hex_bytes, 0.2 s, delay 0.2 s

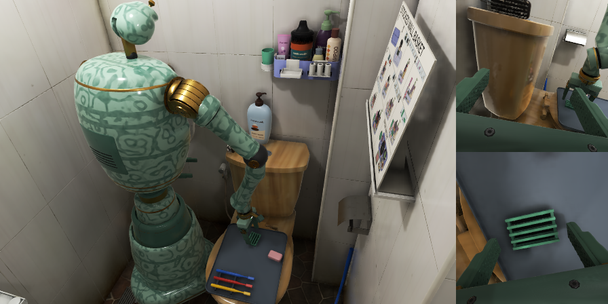R 24 1185 951, 20 98 -9, -45 0 -90, 87. L -250 992 1219, 99 0 -12, -12 2 -99, 106. Base. Camera 1228, -4 60 80, 100 7 0

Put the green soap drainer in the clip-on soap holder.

805807848800800800350800800800800800800097800800800
